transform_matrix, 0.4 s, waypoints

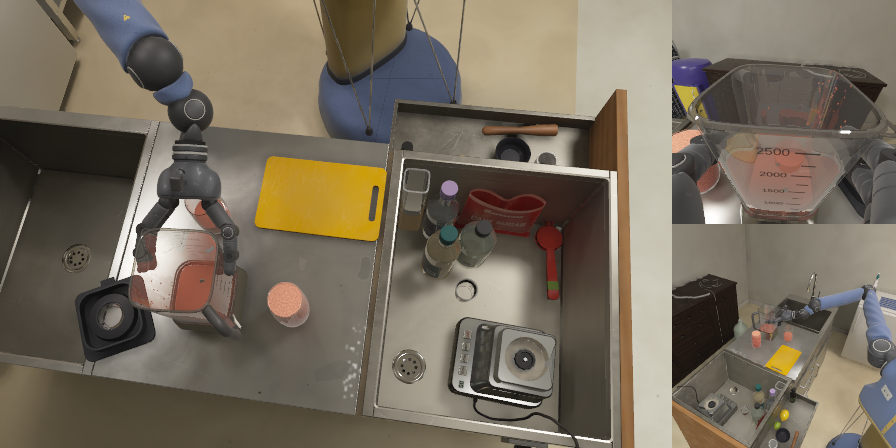R 508 -890 1083, 70 -60 -39, -65 -76 0, 126, tips 0 -75 177, 15 75 178, -15 73 178. Camera 913 -792 2041, -30 15 -94, 60 80 -6
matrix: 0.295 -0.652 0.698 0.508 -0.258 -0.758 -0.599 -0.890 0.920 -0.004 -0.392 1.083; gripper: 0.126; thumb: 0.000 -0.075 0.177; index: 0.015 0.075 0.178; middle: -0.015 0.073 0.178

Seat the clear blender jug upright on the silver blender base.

matrix: 0.298 -0.651 0.698 0.509 -0.261 -0.759 -0.597 -0.891 0.918 -0.004 -0.396 1.084; gripper: 0.111; thumb: 0.000 -0.039 0.178; index: 0.015 0.046 0.180; middle: -0.015 0.044 0.180
